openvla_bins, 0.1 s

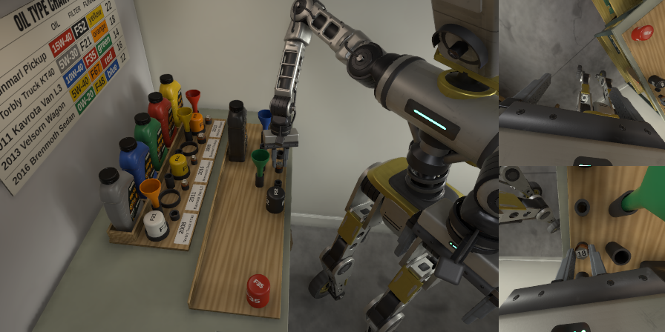R 103 -10 1116, 2 83 55, -99 8 -8, 26. L 276 169 485, 0 72 69, -50 -60 62, 110. Base. Camera 812, 0 -72 -69

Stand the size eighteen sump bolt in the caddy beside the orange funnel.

128 128 128 128 136 135 0 128 128 128 128 128 128 255 128 128 128
